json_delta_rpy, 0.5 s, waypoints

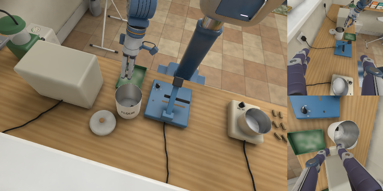R 554 -359 193, 29 -6 -96, 96 -2 29, 20, tips 0 -23 154, 12 12 156, -12 17 157. L 626 102 404, 7 -74 -67, -99 -12 2, 126, tips 0 75 145, 12 -74 147, -12 -74 147. Camera 888 -252 667, -47 -5 -88, -26 96 9

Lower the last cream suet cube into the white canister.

{"right": {"position": {"x": 45.2, "y": 22.3, "z": 2.0}, "rotation": {"roll": -0.5, "pitch": -3.8, "yaw": -0.1}, "grip": 0.04, "thumb": {"thumb_x": 0.0, "thumb_y": 2.2, "thumb_z": -0.4}, "index": {"index_x": 0.0, "index_y": 2.3, "index_z": 0.1}, "middle": {"middle_x": 0.0, "middle_y": 0.1, "middle_z": -0.3}}, "left": {"position": {"x": 1.0, "y": 0.4, "z": -0.5}, "rotation": {"roll": -0.1, "pitch": 0.0, "yaw": 0.1}}}
